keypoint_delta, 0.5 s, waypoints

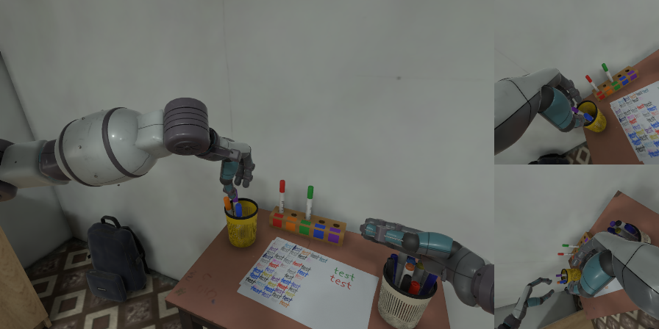R 227 348 406, -84 0 54, 44 58 69, 40, tips 22 28 153, 34 88 154, 9 88 154. L -35 368 610, 3 99 15, -46 15 -87, 30, tips 22 -33 153, 34 -83 154, 9 -83 154. Base. Camera 595, -1 45 89, 100 2 0

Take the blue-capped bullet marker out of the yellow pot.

R501500500497497498501502504t500500500i500500500m500500500 L497506496497501497501500504t500501500i500499501m500500500 B500500500
